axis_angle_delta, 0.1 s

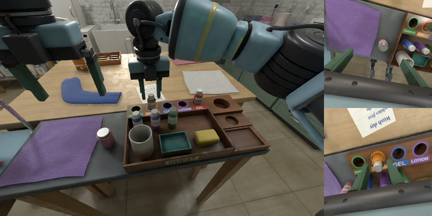R 575 -28 93, 0 0 -100, 1 -100 0, 40. L 477 144 189, 0 0 -100, 0 -100 0, 110. Base. Head -9 42. Camera 234 -13 337, 73 -11 -67, -15 -99 0

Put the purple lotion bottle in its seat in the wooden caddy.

right position: -0.4 0.0 2.7; rotation: -0.17 0.89 -0.42 0.1
left position: 0.0 0.0 0.0
base: 0.0 0.0 0.0
